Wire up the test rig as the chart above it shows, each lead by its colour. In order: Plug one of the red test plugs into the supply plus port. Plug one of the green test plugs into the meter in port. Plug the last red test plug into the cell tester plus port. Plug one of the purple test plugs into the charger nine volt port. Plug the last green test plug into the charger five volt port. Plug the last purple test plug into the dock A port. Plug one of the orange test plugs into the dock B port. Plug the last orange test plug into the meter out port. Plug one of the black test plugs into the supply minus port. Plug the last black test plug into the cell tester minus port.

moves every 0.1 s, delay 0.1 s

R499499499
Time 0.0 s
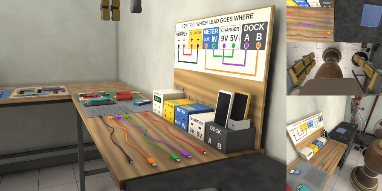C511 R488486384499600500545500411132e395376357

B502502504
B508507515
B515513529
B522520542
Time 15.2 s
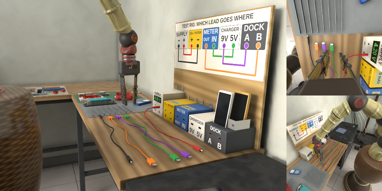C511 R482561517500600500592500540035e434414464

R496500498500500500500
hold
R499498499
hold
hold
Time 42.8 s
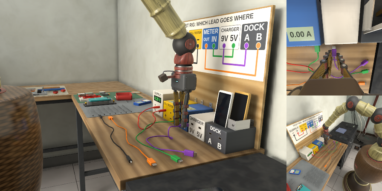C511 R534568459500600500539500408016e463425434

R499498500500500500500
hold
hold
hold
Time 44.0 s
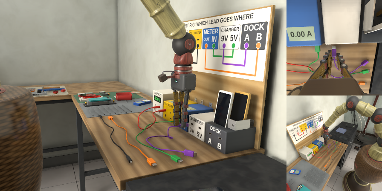C511 R534568459500600500539500408016e463425434

R504498502
R505498502
R505497502
R505497502500500499500
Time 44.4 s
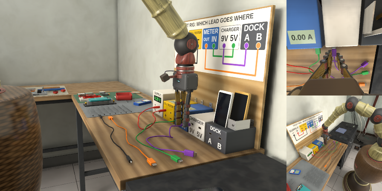C511 R536568460500600500539500408016e464426435

R506496503
R507496503501500498500
R509495504
R510495504501500497500
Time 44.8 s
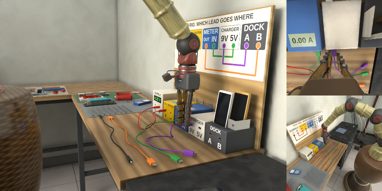C511 R538568461500600500539500408016e465427435

R510494504
hold
R505496502
R502497501501500498500
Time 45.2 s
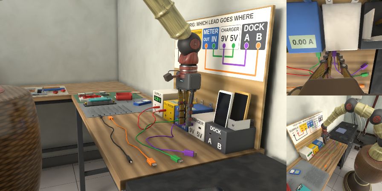C511 R539568462500600500539500408016e466428436

R499498500500500499500
R497499499500500500500
R496499499
Re506501502
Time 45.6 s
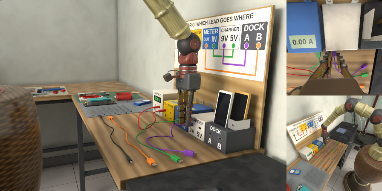C511 R539568461500600500539500408016e465427436

hold
hold
R499498500
R500498500500500500518
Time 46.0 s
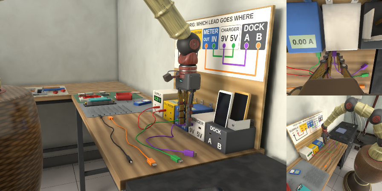C511 R539568461500600500539500408016e465427436

R501498501
hold
hold
hold
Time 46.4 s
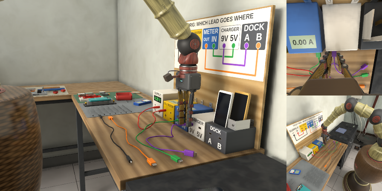C511 R539568462500600500539500408022e465427436

hold
hold
hold
hold
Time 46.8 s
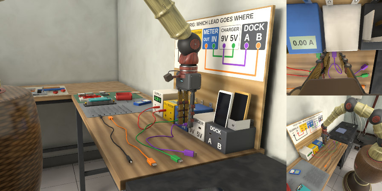C511 R539568462500600500539500408034e465427436

R495489498
R490479494500502500500
R484476482500508500500
R480481471500515500500
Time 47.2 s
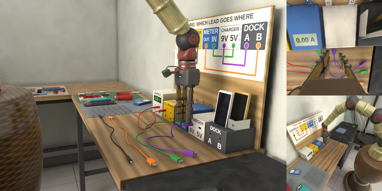C511 R537563460501600500536500407034e463423435

R482489466500524500500
R487495467500532501500
R489498467500536501500
R489497468500536500500
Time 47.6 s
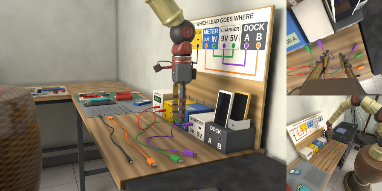C511 R530559445500600500497500400034e458416427

R488498467500536500500
R488498467500536500500
R489500467500535501500
R489501469500533501500
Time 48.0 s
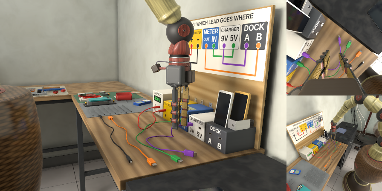C511 R526559431501600501446501416034e456412420

R489503470500527500500
R490503472499520500500
R493502479499511500500
R494501487
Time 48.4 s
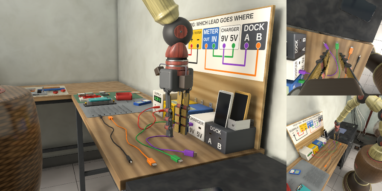C511 R523561418500600500419500442034e455411413

R496500493
R498499497
hold
hold
hold
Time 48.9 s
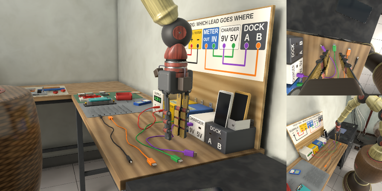C511 R522562416500600500418500442034e455411411

R499506499500501500500
R499515499
R498524499500501500500
R499526499
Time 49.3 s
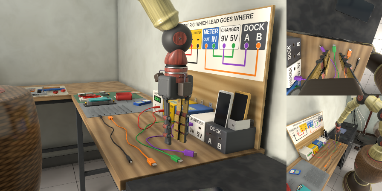C511 R522566416500600500418500443034e457413411

R498524499
R499519500
R498512500
R498505500
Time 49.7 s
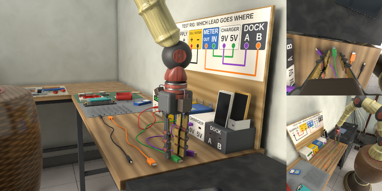C511 R522577416500600500418500443034e462420411

hold
hold
R499498500500500500466
hold
hold
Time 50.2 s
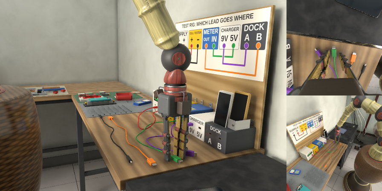C511 R522578416500600500418500443034e463422411

hold
hold
hold
hold
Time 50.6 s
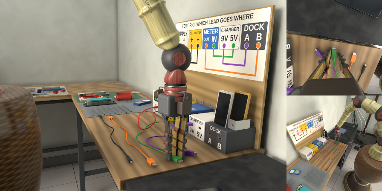C511 R522578416500600500418500443019e463422412

hold
hold
hold
hold
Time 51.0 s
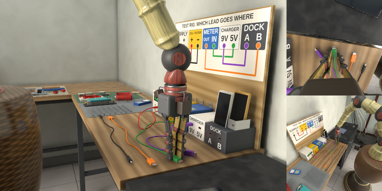C511 R522578416500600500418500443016e463422411

hold
R499487500
R499475500500498499500
R500469504500486499500
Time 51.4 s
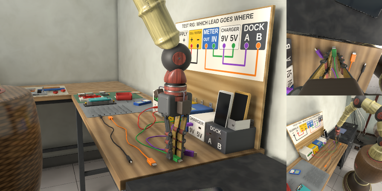C511 R522576416500600500418500443016e462420411

R501471510500474500500
R505476517500467501500
R506484521500464501500
R507491524500462500500
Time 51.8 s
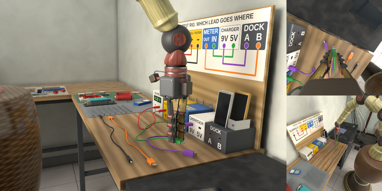C511 R523565420500600500441500419016e457413413

R507495525500462500500
R506497526500463500500
R508497527500463499500
R510499528500464499500
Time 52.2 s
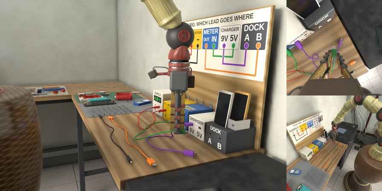C511 R526563431500600500494500400016e458414419

R512502529500467500500
R518506528500480500500
R522509525501493500500
R518509516
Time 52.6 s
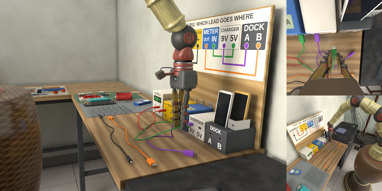C511 R532564444500600499538499407016e461419426

R510506507
R504501502
R501498500
R500498500500500499500
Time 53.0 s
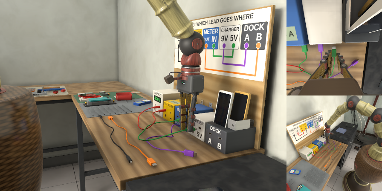C511 R538568448499600500539500408016e465425428

hold
R499499500
hold
hold
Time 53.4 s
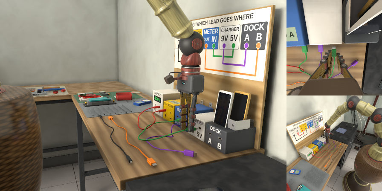C511 R539568449500600500539500408016e465425429

hold
R502498501
R505498502
R505498502
R505498502
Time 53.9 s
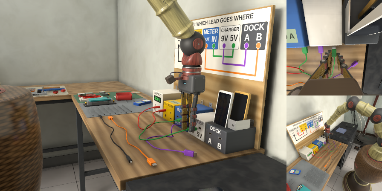C511 R540568449500600500539500408016e466426429

R505497502
R505497502500500499500
R506496503
R508496503501500498500
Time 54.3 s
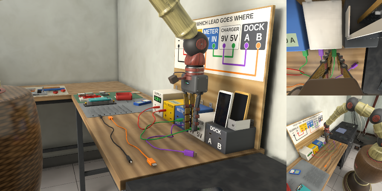C511 R542568450500600500539500408016e467427429

R510495504501500497500
R511495504
R510494504501500497500
hold
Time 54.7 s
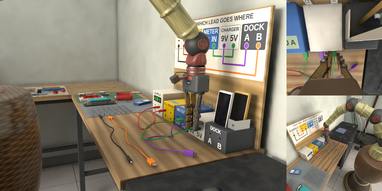C511 R544568451500600500539500408016e468429430

R505495502
R502496501501500498500
R499497500500500499500
R497498499500500500500
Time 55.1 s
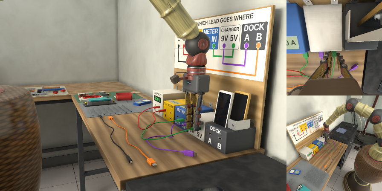C511 R544568451500600500539500408016e468429430

R496499499
hold
hold
R499498500
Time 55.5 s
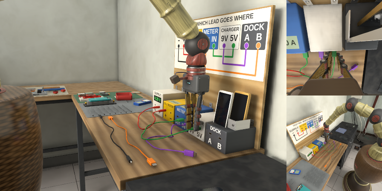C511 R544568451500600500539500408016e468428430

R500498500500500500518
hold
R500498500
hold
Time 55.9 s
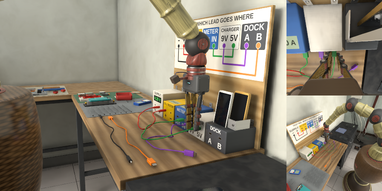C511 R544568451500600500539500408016e468428430

hold
hold
hold
hold
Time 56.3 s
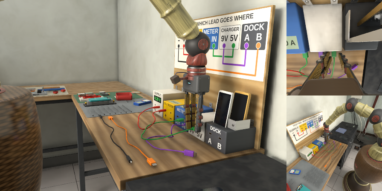C511 R544568451500600500539500408033e468428430

hold
R495488498
R490479495500502500500
R485476484500509500500
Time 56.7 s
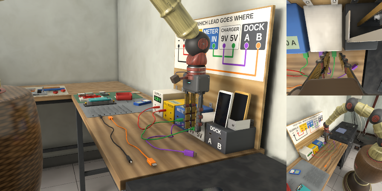C511 R543567450500600500539500408034e467427429

R480481473500517500500
R483487468500526500500
R487494467500533501500
R489499468500536501500
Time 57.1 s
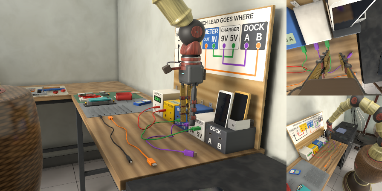C511 R537559440501600500515500401034e461418424

R489502469500535501500
R489503472500529500500
R491503475500521500500
R493502480500512500500
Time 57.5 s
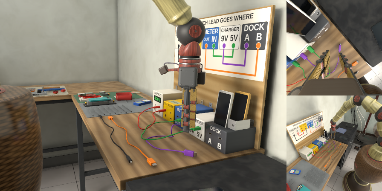C511 R533560427500600500466500406034e460415417

R495501487
R496500493499500500500
hold
R498499499
